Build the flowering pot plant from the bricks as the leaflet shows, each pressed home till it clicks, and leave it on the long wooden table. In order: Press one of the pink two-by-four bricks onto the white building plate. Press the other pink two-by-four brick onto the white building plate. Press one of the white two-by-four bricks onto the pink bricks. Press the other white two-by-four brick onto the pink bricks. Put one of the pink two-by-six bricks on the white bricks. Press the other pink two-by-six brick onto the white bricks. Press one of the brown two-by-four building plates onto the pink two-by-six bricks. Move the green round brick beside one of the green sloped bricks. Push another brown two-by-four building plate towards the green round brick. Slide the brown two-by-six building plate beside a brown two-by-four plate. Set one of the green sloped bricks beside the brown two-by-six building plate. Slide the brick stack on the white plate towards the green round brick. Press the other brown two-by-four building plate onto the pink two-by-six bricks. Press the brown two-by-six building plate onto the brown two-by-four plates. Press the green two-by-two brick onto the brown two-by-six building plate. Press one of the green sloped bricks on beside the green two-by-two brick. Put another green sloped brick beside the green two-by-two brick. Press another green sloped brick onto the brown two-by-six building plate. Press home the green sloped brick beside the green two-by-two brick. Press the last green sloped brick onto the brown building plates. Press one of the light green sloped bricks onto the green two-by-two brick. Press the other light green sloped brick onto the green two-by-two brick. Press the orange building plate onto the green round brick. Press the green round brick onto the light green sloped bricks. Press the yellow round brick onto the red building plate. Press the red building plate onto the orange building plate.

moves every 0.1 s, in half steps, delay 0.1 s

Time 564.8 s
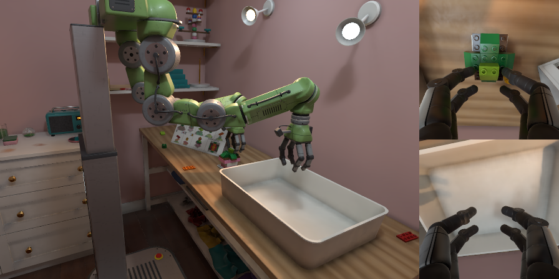C518 R577585456500600500466500594041t518472647i518529647m482528646r482472646e502543458 L537612567500600499455500589043t518528646i518470647m482472646r482528646e461558555

L497492501
L497480501
L497470501
L497468501
L496474498501500498500t500495500i500505500m500504500r500495500
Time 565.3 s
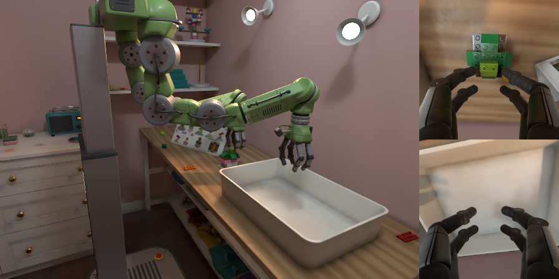C518 R577585456500600500466500594041t518472647i518529647m482528646r482472646e502543458 L537607567500600499455501589041t518528646i518471647m482472646r482528646e461556555

L496486500502500494500t500489500i500511500m500510500r500490500
L496496498503500493500t500488500i500512500m500511500r500489500
L498498499504500491500t500488500i500512500m500511500r500489500
L498498499506500492500t500495500i500510500m500510500r500490500
L496500500506500492500t500495500i500505500m500504500r500496500
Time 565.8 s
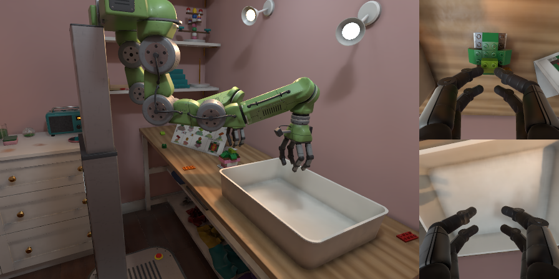C518 R576585456500600500466500594041t518472647i518529647m482528646r482472646e502543458 L537605567506600502455501589013t518514647i518484647m482484646r482516646e458558554

L496500500504500491500i500504500m500504500r500496500
L496500498504500491500t500497499i500504498m500503499r500496499
L496498498503500493500t500492496i500513494m500512495r500487495
Lt500499500i500501500m500501500r500499500
Lt500496499i500506498m500505498r500495498
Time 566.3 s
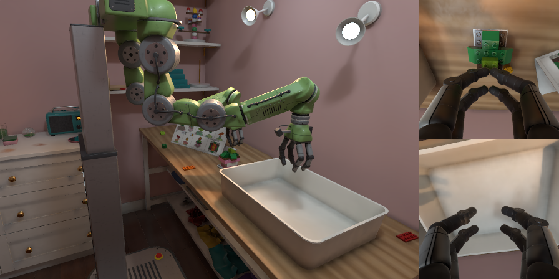C518 R576585456500600500466500594041t518472647i518529647m482528646r482472646e502543458 L536605567513599506455501589000t518508645i518494644m482493644r482506645e454561553

Lt500499500i500500501m500500501r500501500
Lt500502501i500497502m500498502r500503502
L499502502
L498508504502498501500i500497501
L497514503r500501500
L497516501
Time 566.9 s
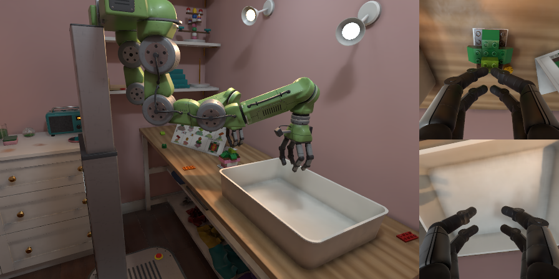C518 R576585456500600500466500594041t518472647i518529647m482528646r482472646e502543458 L537606567513599506454500589003t518509646i518491647m482490647r482510647e454561553

L496522500
L496528500
L496536500t500501501i500498501
L496542500
L496544500t500500501i500501500m500504498r500496498
